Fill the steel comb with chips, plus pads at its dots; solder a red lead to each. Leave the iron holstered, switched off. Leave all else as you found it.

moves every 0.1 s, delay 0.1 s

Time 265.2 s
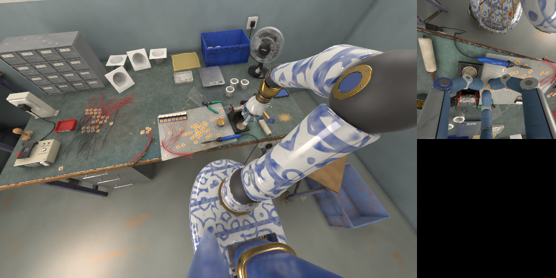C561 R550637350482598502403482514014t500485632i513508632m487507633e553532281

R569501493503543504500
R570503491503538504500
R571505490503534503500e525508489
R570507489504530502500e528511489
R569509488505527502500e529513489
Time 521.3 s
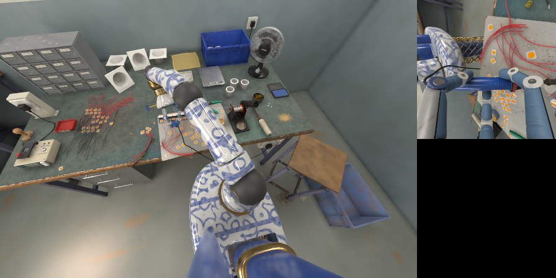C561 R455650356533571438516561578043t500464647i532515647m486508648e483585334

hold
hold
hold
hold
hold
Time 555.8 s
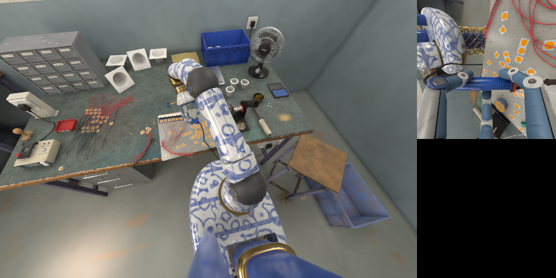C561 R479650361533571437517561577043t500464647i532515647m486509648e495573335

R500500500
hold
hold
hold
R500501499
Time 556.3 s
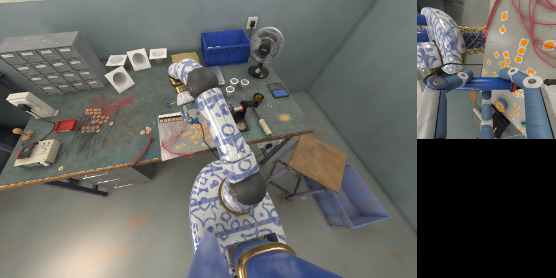C561 R479650361533571437517561578043t500464647i532515647m486509648e495573335

R500502499
hold
hold
hold
hold
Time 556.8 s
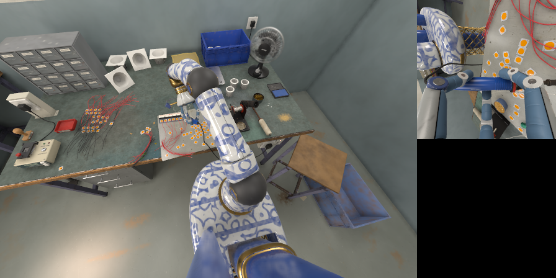C561 R479651361533571437517561578043t500464647i532515647m486508648e495573335

hold
hold
hold
hold
hold
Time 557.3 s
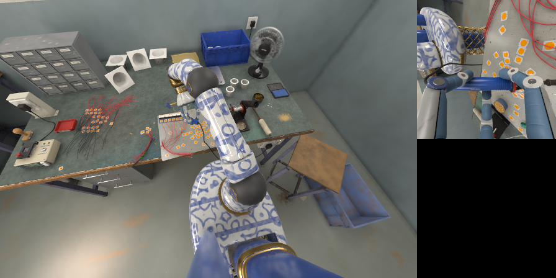C561 R479651361533571437517561578043t500464647i532515647m486508648e495573335

hold
hold
hold
hold
hold
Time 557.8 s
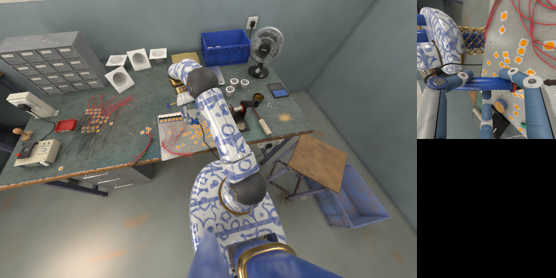C561 R479651361533571437517561578043t500464647i532515647m486508648e495573335

hold
hold
hold
hold
hold
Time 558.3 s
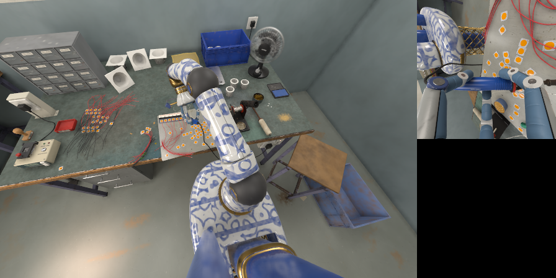C561 R479651361533571437517561578043t500464647i532515647m486508648e495573335

hold
hold
hold
hold
hold
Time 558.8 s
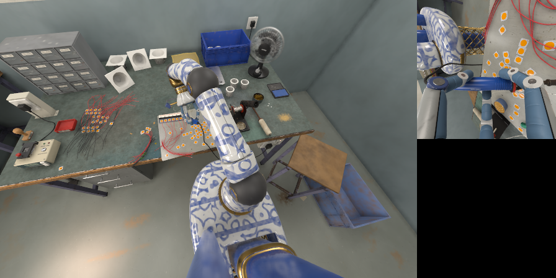C561 R479651361533571437517561578043t500464647i532515647m486508648e495573335

hold
hold
hold
hold
hold
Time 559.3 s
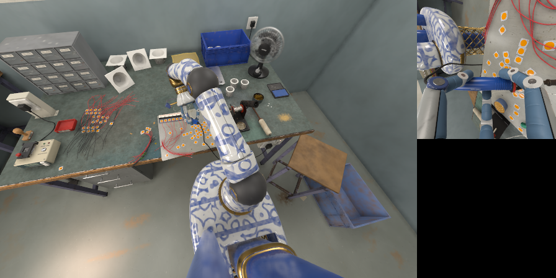C561 R479651361533571437517561578043t500464647i532515647m486508648e495573335

hold
hold
hold
hold
hold
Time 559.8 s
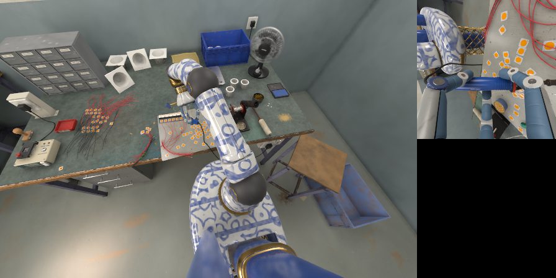C561 R479651361533571437517561578043t500464647i532515647m486508648e495573335

hold
hold
hold
hold
hold
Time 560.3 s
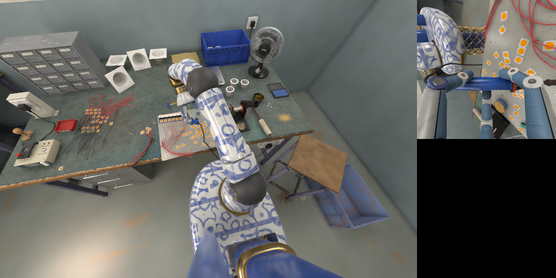C561 R479651361533571437517561578043t500464647i532515647m486508648e495573335

hold
hold
hold
hold
hold
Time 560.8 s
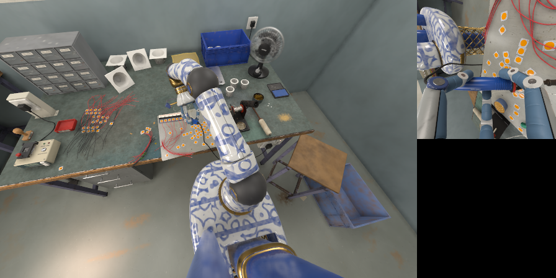C561 R479651361533571437517561578043t500464647i532515647m486508648e495573335

hold
hold
hold
hold
hold
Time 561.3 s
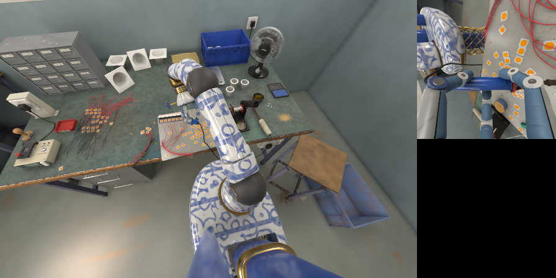C561 R479651361533571437517561578043t500464647i532515647m486508648e495573335

hold
hold
hold
hold
hold
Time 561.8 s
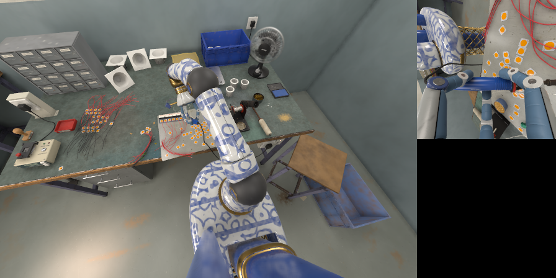C561 R479651361533571437517561578043t500464647i532515647m486508648e495573335

hold
hold
hold
hold
hold
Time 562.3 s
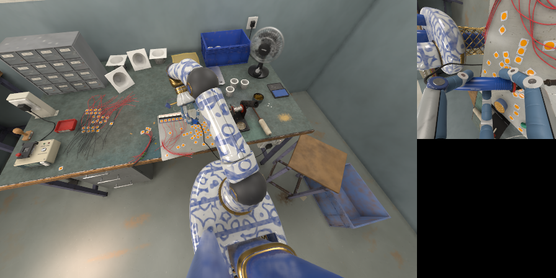C561 R479651361533571437517561578043t500464647i532515647m486508648e495573335

hold
hold
hold
hold
hold
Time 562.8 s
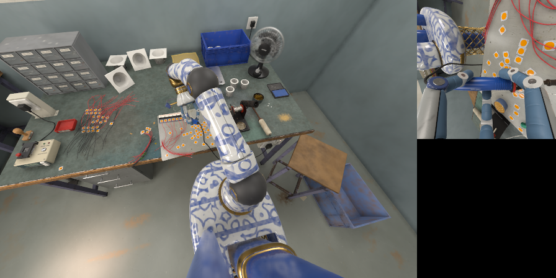C561 R479651361533571437517561578043t500464647i532515647m486508648e495573335

hold
hold
hold
hold
hold
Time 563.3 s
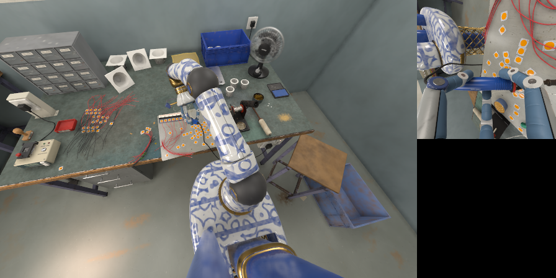C561 R479651361533571437517561578043t500464647i532515647m486508648e495573335

hold
hold
hold
hold
hold
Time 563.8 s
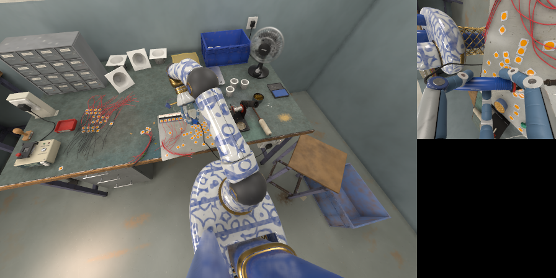C561 R479651361533571437517561578043t500464647i532515647m486508648e495573335

hold
hold
hold
hold
hold
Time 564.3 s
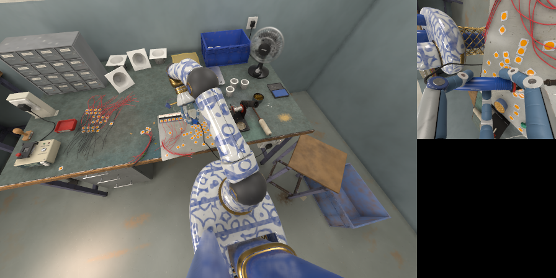C561 R479651361533571437517561578043t500464647i532515647m486508648e495573335

hold
hold
hold
hold
hold
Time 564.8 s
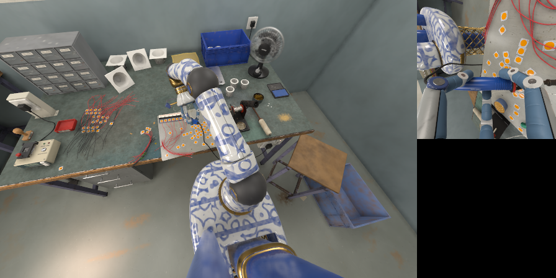C561 R479651361533571437517561578043t500464647i532515647m486508648e495573335

hold
hold
hold
hold
hold
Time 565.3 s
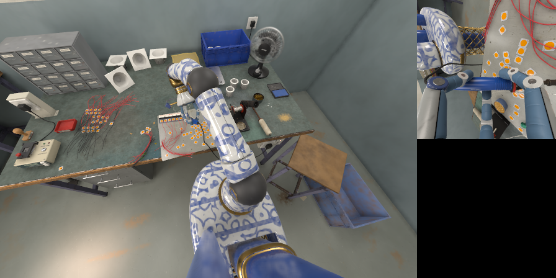C561 R479651361533571437517561578043t500464647i532515647m486508648e495573335

hold
hold
hold
hold
hold
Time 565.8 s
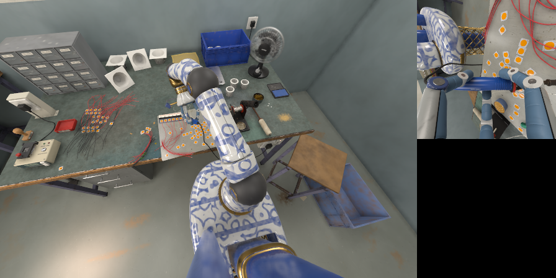C561 R479651361533571437517561578043t500464647i532515647m486508648e495573335

hold
hold
hold
hold
hold
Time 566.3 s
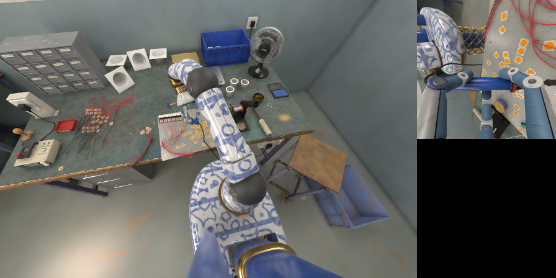C561 R479651361533571437517561578043t500464647i532515647m486508648e495573335

hold
hold
hold
hold
hold
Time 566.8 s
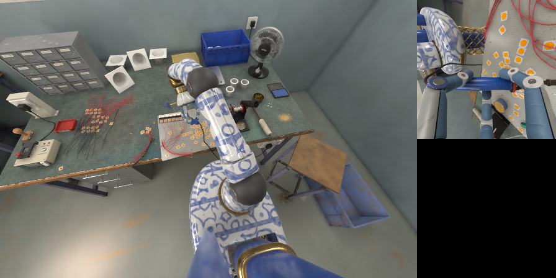C561 R479651361533571437517561578043t500464647i532515647m486508648e495573335

hold
hold
hold
hold
hold
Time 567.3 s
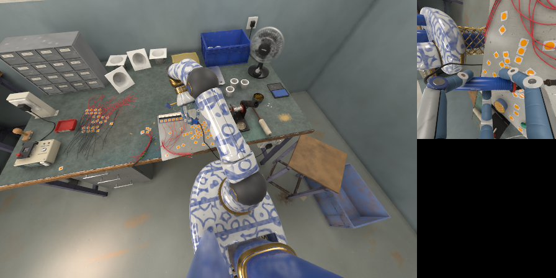C561 R479651361533571437517561578043t500464647i532515647m486508648e495573335

hold
hold
R500498500
R500497500
R500496501
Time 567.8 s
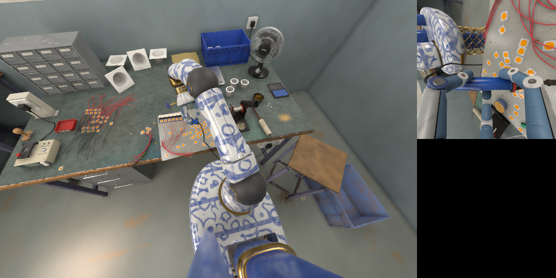C561 R479651361533571437517561578043t500464647i532515647m486508648e495573335

R501496500
R505496499
R509497499
R507499499
hold
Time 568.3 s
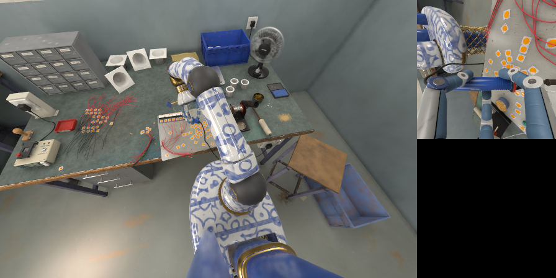C561 R481649360533571437517561578043t500464647i532515647m486508648e496571335

hold
R500499500
hold
hold
hold
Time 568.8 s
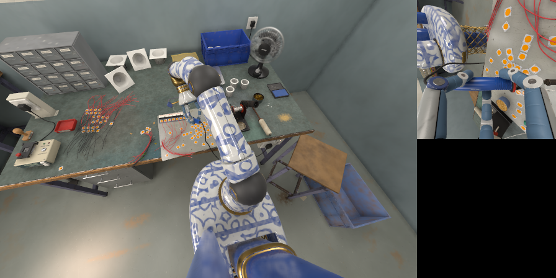C561 R482649360533571437517561578043t500464647i532515647m486508648e496571334

hold
hold
R500499500
R498498500
R485498497
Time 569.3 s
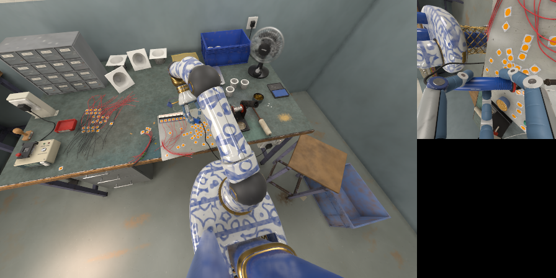C561 R482649360533571437517561578043t500464647i532515647m486508648e496571334

R473499495
R477500496
R491501498
hold
hold
